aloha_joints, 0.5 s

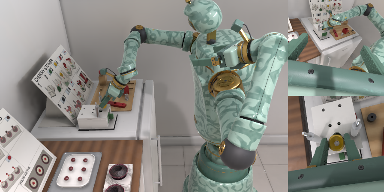R joints 113 14 -105 99 -149 94 70, 589 -24 116, 63 -6 -77, -11 -99 -1, 33. L joints 83 74 36 131 -84 123 -3, 188 285 455, 66 -68 -33, -72 -70 1, 110. Torso joints 255. Base. Camera 404 1105 831, -1 -85 -53, -100 5 -7
[1.455, 1.299, 0.628, 2.278, -1.469, 2.152, -0.048, 1.00, 1.975, 0.237, -1.828, 1.734, -2.601, 1.646, 1.225, 0.30, 0.255, 0.000, 0.000, 0.000]

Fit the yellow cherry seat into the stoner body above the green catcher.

[1.455, 1.299, 0.627, 2.277, -1.468, 2.152, -0.048, 1.00, 1.938, 0.217, -1.845, 1.647, -2.605, 1.591, 1.203, 0.21, 0.254, 0.000, 0.000, 0.000]
